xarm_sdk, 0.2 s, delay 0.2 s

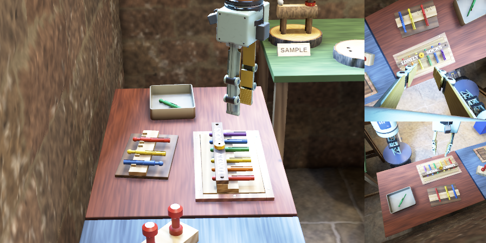R 825 340 187, 1 1 -100, -52 -86 -1, 60. Camera 957 1703 837, 1 -89 -46, -100 0 -2
arm.set_servo_cartesian([824.7, 339.6, 187.1, -179.3, -0.5, -31.0])
arm.set_gripper_position(291)

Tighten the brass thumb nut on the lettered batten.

arm.set_servo_cartesian([824.4, 340.5, 185.1, -179.9, 0.1, -30.9])
